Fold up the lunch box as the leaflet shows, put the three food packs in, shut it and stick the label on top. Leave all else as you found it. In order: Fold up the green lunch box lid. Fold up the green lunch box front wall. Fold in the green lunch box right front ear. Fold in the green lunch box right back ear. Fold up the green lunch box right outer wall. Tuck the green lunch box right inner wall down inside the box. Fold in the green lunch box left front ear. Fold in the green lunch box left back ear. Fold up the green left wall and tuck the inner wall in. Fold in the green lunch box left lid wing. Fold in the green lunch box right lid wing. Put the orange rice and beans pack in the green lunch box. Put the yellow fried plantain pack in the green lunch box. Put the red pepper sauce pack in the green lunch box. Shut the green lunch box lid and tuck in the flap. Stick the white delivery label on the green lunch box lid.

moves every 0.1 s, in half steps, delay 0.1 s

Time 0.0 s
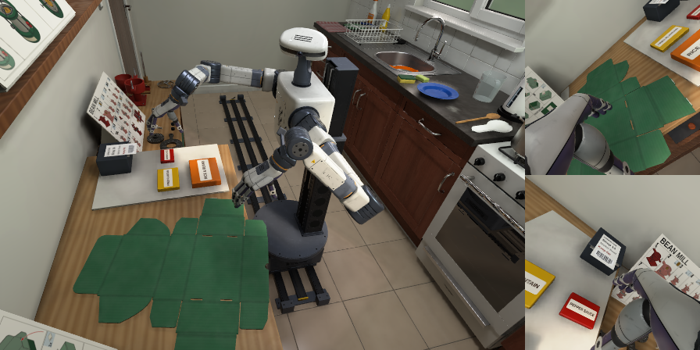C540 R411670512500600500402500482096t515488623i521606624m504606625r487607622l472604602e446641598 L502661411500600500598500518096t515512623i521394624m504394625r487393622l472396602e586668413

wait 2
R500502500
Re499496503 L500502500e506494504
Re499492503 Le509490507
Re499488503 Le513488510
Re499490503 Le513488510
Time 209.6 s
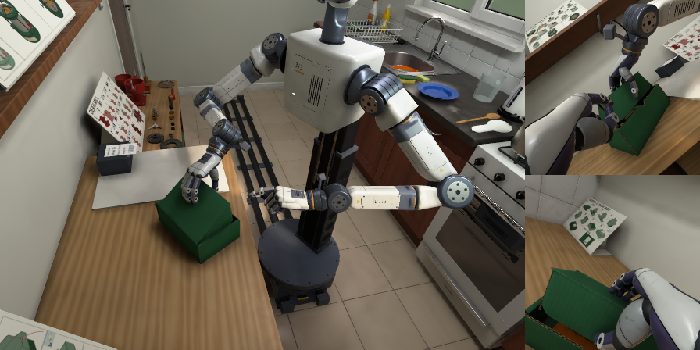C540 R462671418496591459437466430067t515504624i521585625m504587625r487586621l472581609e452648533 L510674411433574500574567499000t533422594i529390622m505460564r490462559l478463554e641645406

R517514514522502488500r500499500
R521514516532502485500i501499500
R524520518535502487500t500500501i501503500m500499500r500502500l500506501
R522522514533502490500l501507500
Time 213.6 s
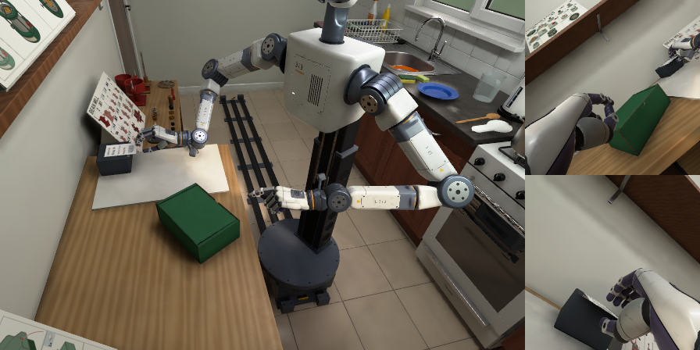C540 R389679496414547478455412488027t515526625i521568625m504568626r487569622l473571609e455635579 L510674411433574500574567499000t533422594i529390622m505460564r490462559l478463554e641645406

R463506490
R477504495
hold
hold
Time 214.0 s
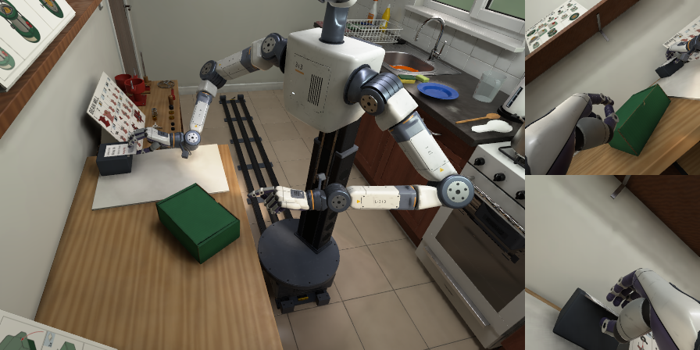C540 R383680494414547478454412488027t515526625i521568625m504568626r487569622l473571609e453635575 L510674411433574500574567499000t533422594i529390622m505460564r490462559l478463554e641645406

R500498500
hold
hold
Rt500506500i500495500m500494500r500495500l500495500
hold
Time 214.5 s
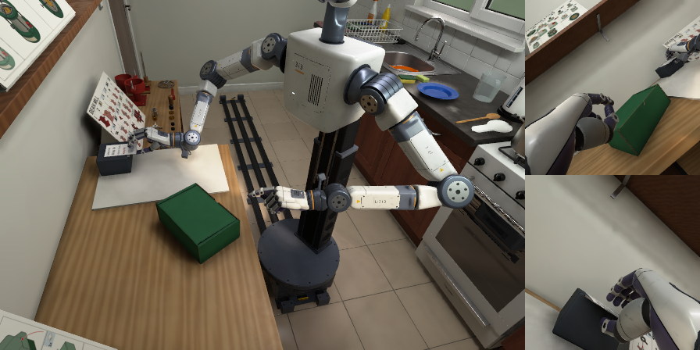C540 R383680494414547478455412488027t515526625i521568625m504568626r487569622l473571609e453635575 L510674411433574500574567499000t533422594i529390622m505460564r490462559l478463554e641645406

Rt500506500i500495500m500494500r500495500l500495500
Rt500505500i500495500m500494500r500495500l500494500
Rt500505500i500495500m500494500r500495500l500494500
Rt500505500i500495500m500494500r500495500l500494500
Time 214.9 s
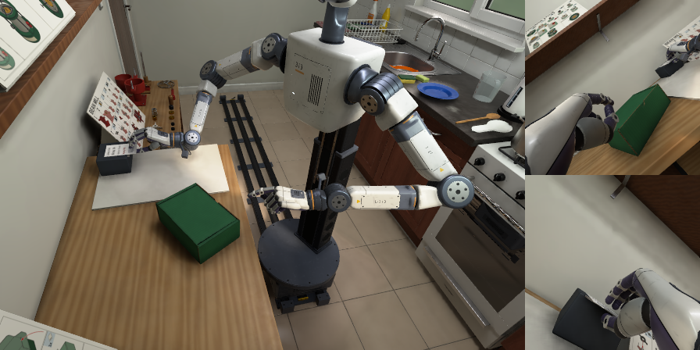C540 R383680494414547478455412488012t515533625i521561626m504560626r487562622l473564610e453635575 L510674411433574500574567499000t533422594i529390622m505460564r490462559l478463554e641645406

Rt500505500i500494500m500494500r500495500l500494500
Rt500505500i500495500m500494500r500495500l500494500
Rt500505500i500494500r500495500l500494500
Rt501506498i500497499m500497498r500492500l500493500
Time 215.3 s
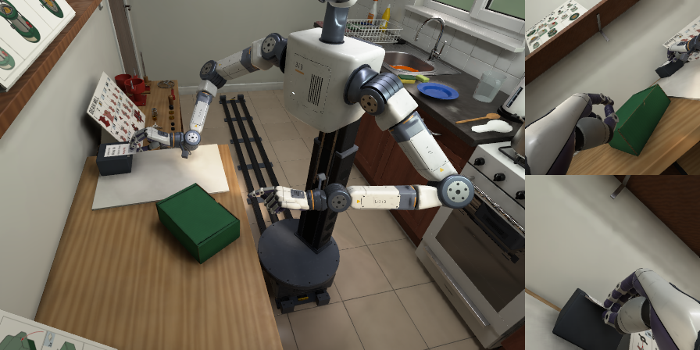C540 R383680494414547478455412489002t515537625i521555626m504554627r487556622l473556610e453635575 L510674411433574500574567499000t533422594i529390622m505460564r490462559l478463554e641645406

Rt502520492i499491496m500493496
Rt504531484i499485492m501490494
R497500501501500498500t505534481i499482491m501488493r501494497
R496484499502500489500m501487493r502492496
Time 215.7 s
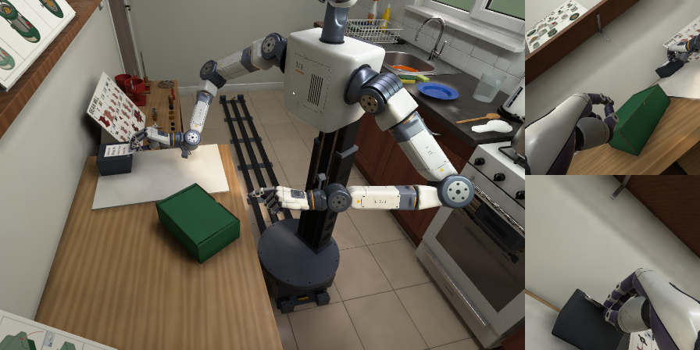C540 R383679494414546478455411488000t515541624i522553625m504554626r487552623l473550610e453635575 L510674411433574500574567499000t533422594i529390622m505460564r490462559l478463554e641645406

R491466499503500481500t504531483l500499500
R487452498505500477500i502483492r502493497
R485450497506500476500
R477446495506500473500i502482492r500499499
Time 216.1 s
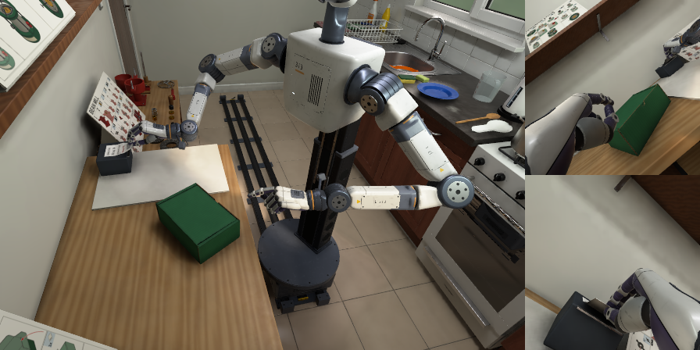C540 R381673494421557480445418485000t516543623i519552624m505552625r488546620l473549610e452630579 L510674411433574500574567499000t533422594i529390622m505460564r490462559l478463554e641645406

R468442491506500468500
R458440487508500467500t502529484i498482491r500501500
R454444486509500465500
R448444488509500465500
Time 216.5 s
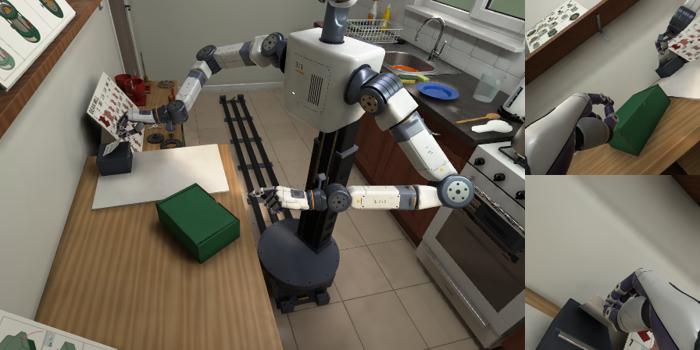C540 R375662492435574484428433482000t517543623i522553625m505552625r488546619l473549610e449621581 L510674411433574500574567499000t533422594i529390622m505460564r490462559l478463554e641645406

R451444484509500465500
R481440471506496473500e475468472
R519444453505492482500
R555464438501488491500t500529485
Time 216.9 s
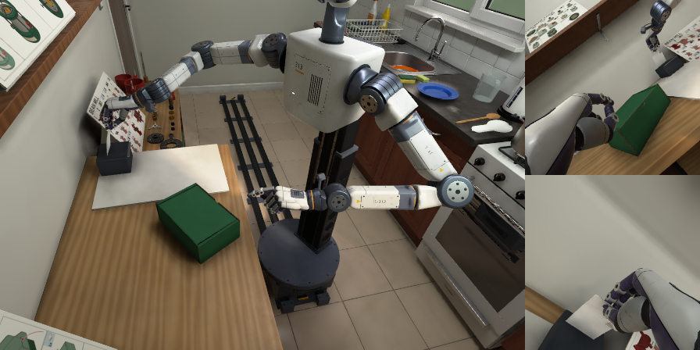C540 R369651487453587487416451478000t518543623i523552625m505552625r489546619l473549610e445614577 L510674411433574500574567499000t533422594i529390622m505460564r490462559l478463554e641645406

R574484424499486497500
R580500421500486500500
R580502421500484500500e488514461
R580502421498484499500
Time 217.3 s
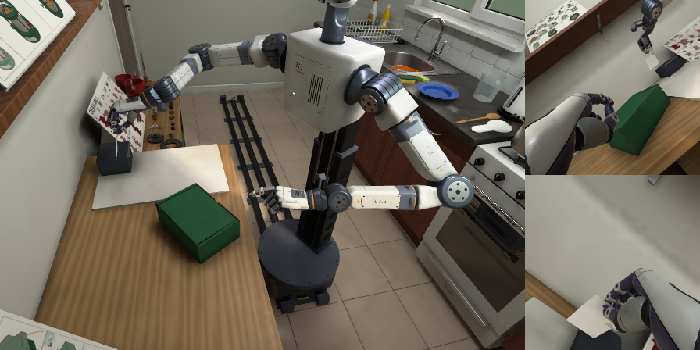C540 R385648470456588483418453468000t517543623i523553625m505552625r489546619l473549610e442616569 L510674411433574500574567499000t533422594i529390622m505460564r490462559l478463554e641645406

R580500421498486499500
R580500421499486497500
R580500421500484500500e490518443
R578500422500484500500e492516440
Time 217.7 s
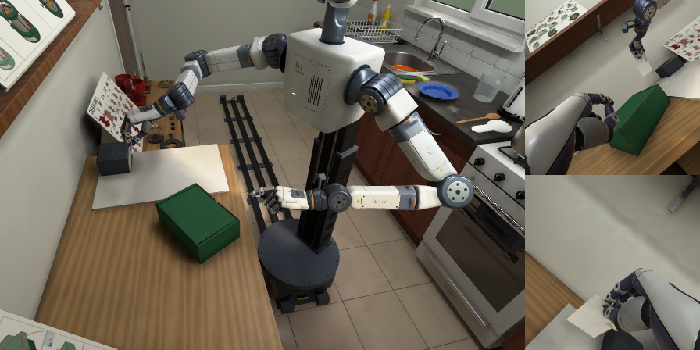C540 R400648456459588478421453461000t517543623i523553625m505552625r489546619l473549610e440619562 L510674411433574500574567499000t533422594i529390622m505460564r490462559l478463554e641645406

R580500421498484499500e495520435
R580500421498486499500e497522431
R580500421500486500500e498520427
R580500421500484500500e502518425
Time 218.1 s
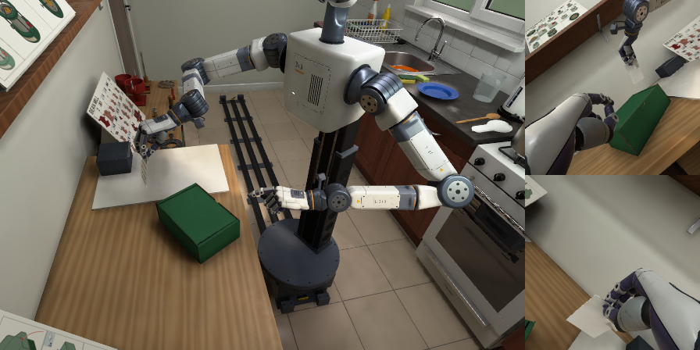C540 R417648440461588473425453453000t517543623i523553625m505552625r489546619l473549610e439623549 L510674411433574500574567499000t533422594i529390622m505460564r490462559l478463554e641645406

R580500421498484499500e506516425
R580500421498484499500t499528485i496482491m500488493e510516423
R580500421498486499500e512514419
R580502421500486500500e516514417
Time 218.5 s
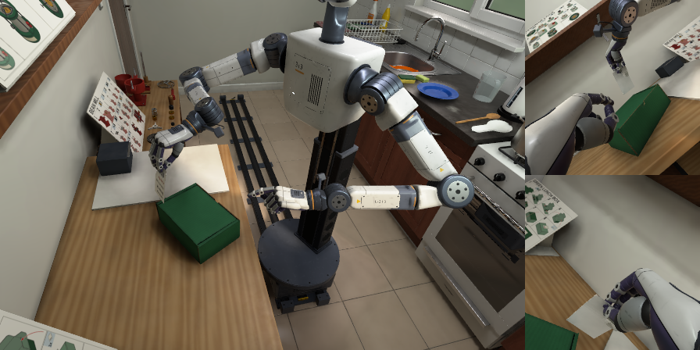C540 R433648423465588469431453445000t517543623i522553625m503552625r489546619l473549610e440627533 L510674411433574500574567499000t533422594i529390622m505460564r490462559l478463554e641645406

R575504425500486500500e519512424
R553518449500490500500i498480490m504488493e518514450
R528530473498494499500
R510526492
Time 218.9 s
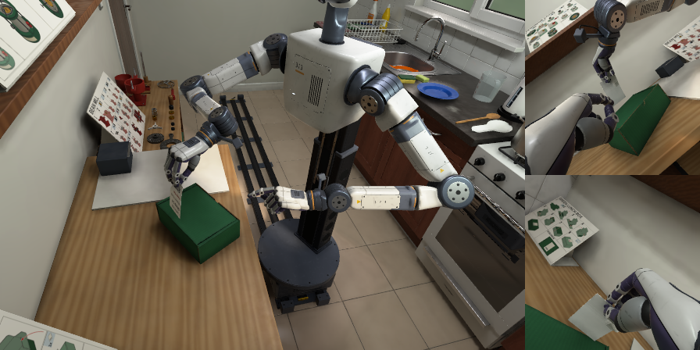C540 R446650410467588466435453440000t516543623i521553625m501551625r489546619l473549610e444629518 L510674411433574500574567499000t533422594i529390622m505460564r490462559l478463554e641645406

hold
hold
Rt499528485
hold
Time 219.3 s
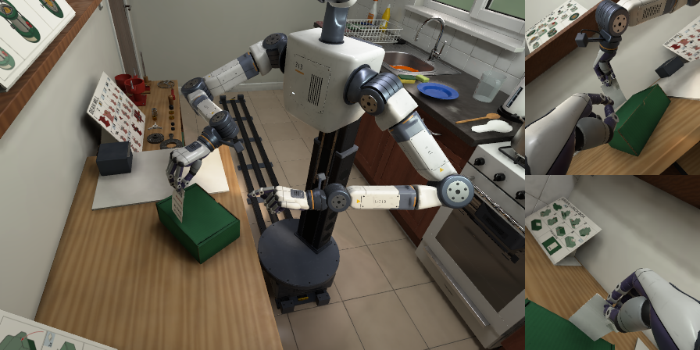C540 R447652410468588465435453440000t516543623i521553625m502551625r489546619l473549610e445631518 L510674411433574500574567499000t533422594i529390622m505460564r490462559l478463554e641645406

R501506503
R502518504501500503500
R511528509497500508500 L489498491501502496500
R523526520490500512500t498527486m504487493 L473496472500504488500
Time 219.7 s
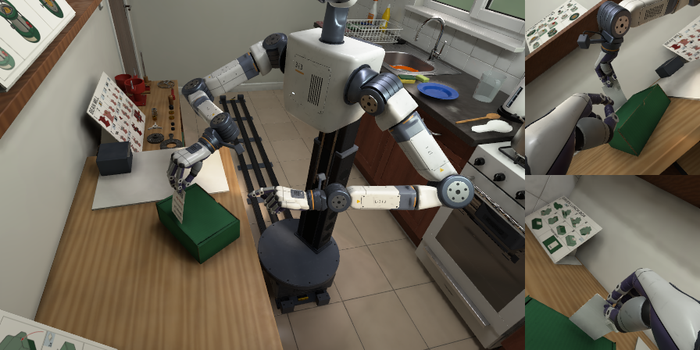C540 R447654410467588465436452440000t516544623i521553625m502551625r489546619l473549610e445632518 L510674411433574500574567499000t533422594i529390622m505460564r490462559l478463554e641645406

R529526529485500516500 L460494455499506483500
R532526531483500518500e511530527 L456492450499506480500
R531530530483500518500e512530525 L456492450499506480500
R527534528483500518500t497528485e515532524 L457492453499508480500
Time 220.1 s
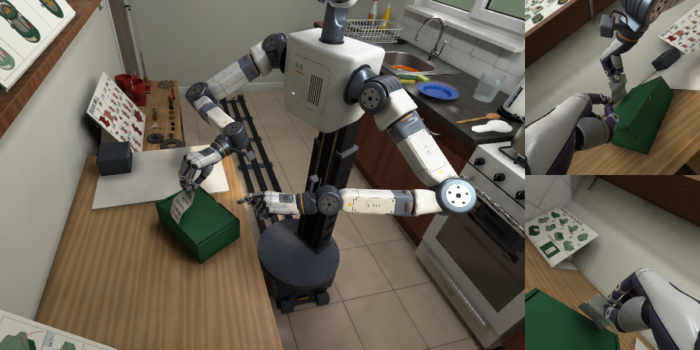C540 R453659415457579457442439445000t516543623i521553625m501550625r489545619l473549610e447638523 L502673402443582503582557496000t533422594i529390622m505460564r490462559l478463554e632638392

R528538526482500520500e521534523 L458490451499508480500
R525538524482500520500 L456490450499506480500
R520530518486500515500 L466492461498506484500
R511516509
